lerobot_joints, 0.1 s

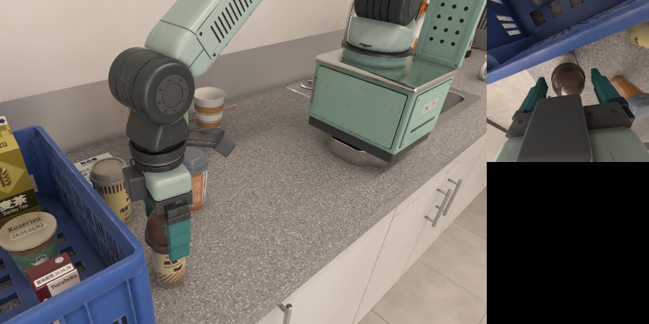R joints -7 65 -1 62 1 53 16, 626 37 113, 0 0 -100, -19 -98 0, 88. Camera 809 387 492, -57 -60 -56, -75 66 5
{"j1.pos": -6.8, "j2.pos": 65.1, "j3.pos": -1.2, "j4.pos": 61.7, "j5.pos": 1.3, "j6.pos": 53.3, "j7.pos": 16.4, "grip.pos": 93}

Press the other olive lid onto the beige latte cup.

{"j1.pos": -6.8, "j2.pos": 65.1, "j3.pos": -1.2, "j4.pos": 61.7, "j5.pos": 1.3, "j6.pos": 53.3, "j7.pos": 16.4, "grip.pos": 93}
